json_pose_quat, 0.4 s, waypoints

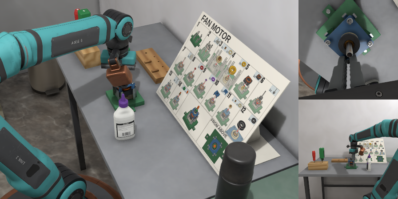R 371 62 98, 0 0 -100, 69 -72 0, 8. Camera -248 -828 889, 50 60 -62, 77 -64 0
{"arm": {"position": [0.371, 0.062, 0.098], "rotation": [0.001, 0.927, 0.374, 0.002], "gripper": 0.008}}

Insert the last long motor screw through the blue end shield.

{"arm": {"position": [0.370, 0.062, 0.098], "rotation": [0.000, 0.927, 0.374, 0.001], "gripper": 0.018}}
